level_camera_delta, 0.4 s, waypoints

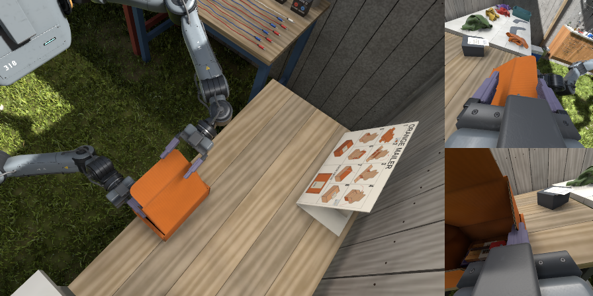R -157 927 219, 74 14 -65, -66 2 -75, 2. L -58 785 332, -62 33 -71, -78 -14 61, 82. Base. Camera 1025, 9 89 45, 99 -10 0

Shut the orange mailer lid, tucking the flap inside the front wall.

R501497501500499499498 L494553504500499499499 B500500500
